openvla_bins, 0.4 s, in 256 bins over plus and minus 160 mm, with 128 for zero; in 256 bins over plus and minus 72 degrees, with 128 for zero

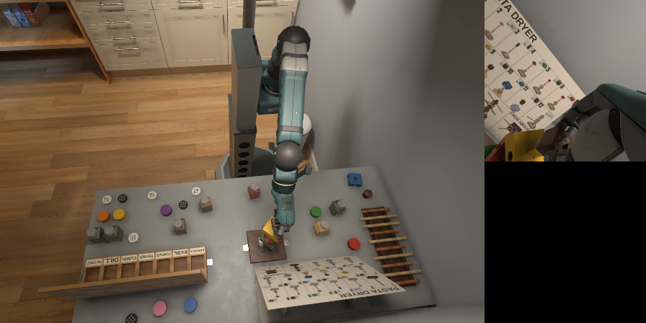R 112 190 813, -18 53 83, 11 85 -52, 25, tips 15 25 125, 21 65 126, 3 66 125. Base. Camera 1115, 3 -51 -86

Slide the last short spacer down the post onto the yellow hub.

127 137 144 128 128 128 29 128 128 128 128 128 128 128 128 128 128 128 128
